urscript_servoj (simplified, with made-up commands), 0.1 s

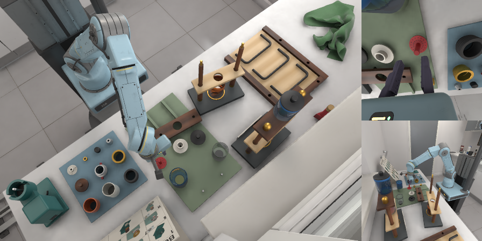R joints -28 36 -43 100 19 56 136, 597 -9 94, 14 0 -99, 0 -100 0, 35. Torso joints 459. Base. Camera 853 -21 1055, -31 18 -93, 61 79 -5
servoj([-0.4868, 0.6362, -0.7431, 1.7410, 0.3302, 0.9812, 2.3725])
rq_move(131)
set_torso([0.459])
set_base([0.000, 0.000, 0.0000])

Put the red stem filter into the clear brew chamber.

servoj([-0.4691, 0.6673, -0.7201, 1.7538, 0.3756, 0.9342, 2.3593])
set_base([0.000, 0.000, -0.0001])
